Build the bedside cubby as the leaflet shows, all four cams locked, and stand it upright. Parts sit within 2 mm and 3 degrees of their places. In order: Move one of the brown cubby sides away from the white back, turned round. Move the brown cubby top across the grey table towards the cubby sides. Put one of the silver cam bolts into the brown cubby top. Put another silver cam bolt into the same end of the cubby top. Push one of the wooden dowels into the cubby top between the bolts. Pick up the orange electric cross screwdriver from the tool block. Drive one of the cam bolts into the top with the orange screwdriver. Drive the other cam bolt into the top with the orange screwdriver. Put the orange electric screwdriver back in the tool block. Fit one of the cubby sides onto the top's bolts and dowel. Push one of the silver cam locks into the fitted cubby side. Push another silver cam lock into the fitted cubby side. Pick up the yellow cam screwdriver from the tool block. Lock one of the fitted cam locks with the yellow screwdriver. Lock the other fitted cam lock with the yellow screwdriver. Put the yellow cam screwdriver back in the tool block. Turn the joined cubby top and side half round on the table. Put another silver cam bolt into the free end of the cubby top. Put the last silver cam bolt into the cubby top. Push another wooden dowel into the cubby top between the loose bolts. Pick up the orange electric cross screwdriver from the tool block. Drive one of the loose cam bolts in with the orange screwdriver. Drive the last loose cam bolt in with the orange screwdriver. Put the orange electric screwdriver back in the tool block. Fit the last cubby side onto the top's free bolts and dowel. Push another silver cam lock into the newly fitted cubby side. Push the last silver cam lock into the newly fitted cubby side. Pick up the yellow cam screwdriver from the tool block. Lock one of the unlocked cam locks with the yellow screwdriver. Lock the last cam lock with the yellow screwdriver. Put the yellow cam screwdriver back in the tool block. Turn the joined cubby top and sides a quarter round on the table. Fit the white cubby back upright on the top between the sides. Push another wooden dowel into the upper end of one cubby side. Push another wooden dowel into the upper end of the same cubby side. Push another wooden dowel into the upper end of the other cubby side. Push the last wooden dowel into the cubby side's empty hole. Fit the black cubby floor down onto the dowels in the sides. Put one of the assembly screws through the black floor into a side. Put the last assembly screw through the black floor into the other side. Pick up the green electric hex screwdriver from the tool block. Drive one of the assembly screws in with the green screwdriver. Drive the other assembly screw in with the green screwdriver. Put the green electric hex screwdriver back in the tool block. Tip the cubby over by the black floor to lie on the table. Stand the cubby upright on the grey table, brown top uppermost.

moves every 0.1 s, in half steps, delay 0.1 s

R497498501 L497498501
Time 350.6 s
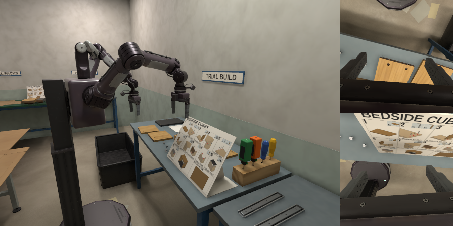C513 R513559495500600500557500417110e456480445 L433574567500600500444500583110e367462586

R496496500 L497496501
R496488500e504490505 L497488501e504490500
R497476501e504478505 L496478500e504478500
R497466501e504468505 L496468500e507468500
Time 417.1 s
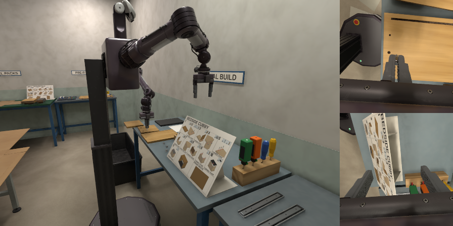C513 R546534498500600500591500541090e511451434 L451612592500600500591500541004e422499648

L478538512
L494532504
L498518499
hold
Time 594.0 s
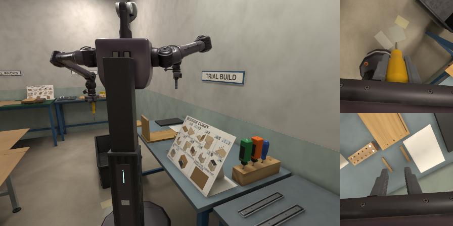C513 R510533616500600500503500600030e555454557 L330581619499600501553500585027e311476556

B504505541
B503504534
B502503526
B502502517
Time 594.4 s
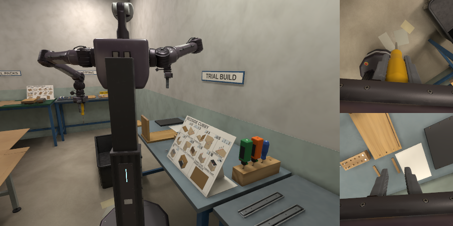C513 R493533627500600500489500599030e545454574 L314581606499600500541500591027e303476541

B501501508
hold
hold
hold
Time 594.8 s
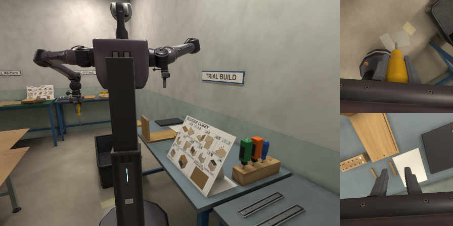C513 R488533629500600500486500599030e542454578 L310581603498600500538500592027e302476537

hold
hold
R491518491500498504506e498500504 L517506494501498492500
R484542482497496508500e502512504 L535514490500494484500
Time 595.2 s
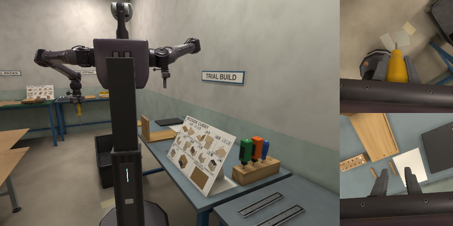C513 R489533629500600500486500599030e542454578 L310580603498600500538500592027e302476537

R477566473497494514500e504524504 L554524484501490476500
R469582469496492518500 L567530479501488470500
R463588466496492518500 L573532477501488468500
R463590466496492518500 L575532480500488466500
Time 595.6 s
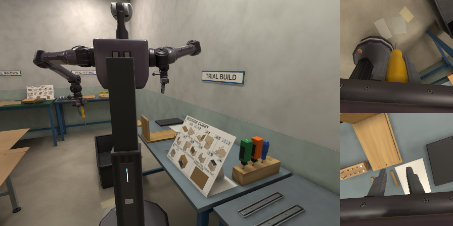C513 R482549623489599497481501598036e544461579 L323587599518598501530493595027e301480535

R463590466496492518500 L573532479500486466500
R463590466496492518500 L571532479502486466500
R463588466496492520500e495548514 L571530479502486466500
R463588466496492520500e495554514 L573530479502486466500
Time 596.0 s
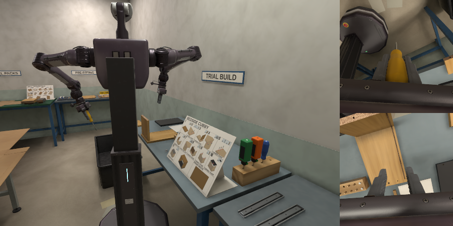C513 R475567617478597493475502597036e544468581 L337593596540592504520488597027e301483534

R465588466496492518500e488552519 L573530479502488466500
R463588466496492518500 L571530479502488466500
R463588468496492518500 L568530481502486466500
R463588466494492517500 L570528481502486466500
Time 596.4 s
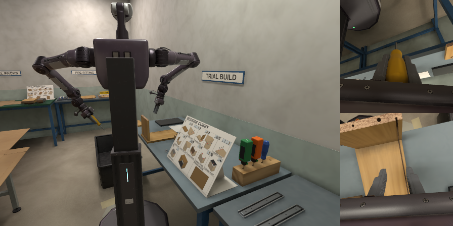C513 R466587610466593487469502595036e541479584 L353601592562578509506484598027e302488533

R463586466494492519500 L568528481502488466500
R465584466496492518500 L568528481500488466500
R469580469498492516500 L568528483500486466500
R470574475499494514500e467562507 L568528481502486466500e527562511
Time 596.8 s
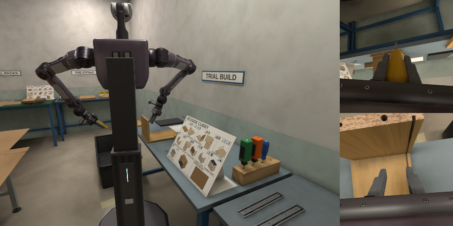C513 R458607603455587481463501593036e535492589 L368607588579559516492484598027e304498535

R474562481e467554505 L568528481501486468500
R479550486 L568528481501486468500
R485538492 L566528481502486466500
R490526495500500500500 L566528481502486466500
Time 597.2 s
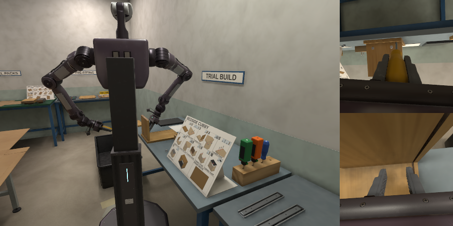C513 R452621598450584478460500592036e528503590 L383614584589538525478488597027e311513535

R496512496 L566528481500488466500
L566526483499488468500
R502500500 L564526485501486468500
L564524487501486472500
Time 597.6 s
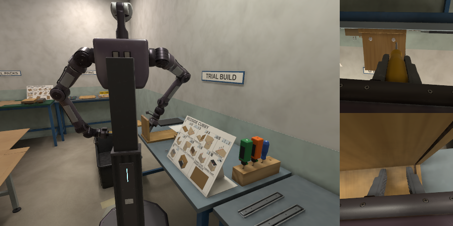C513 R450625598450584478460500592036e526506590 L397620581593513534467495594027e325532530

L561516498500492482500
L553506512
L541500516
L527498513500500500500
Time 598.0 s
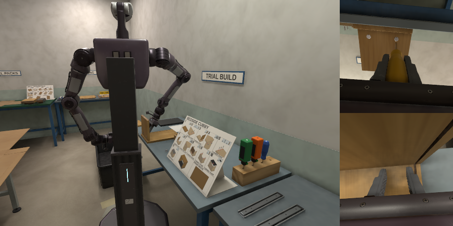C513 R450625598450584478460500592036e526506590 L411624580592499540460500592027e341543526

L514498505
hold
hold
L500498498
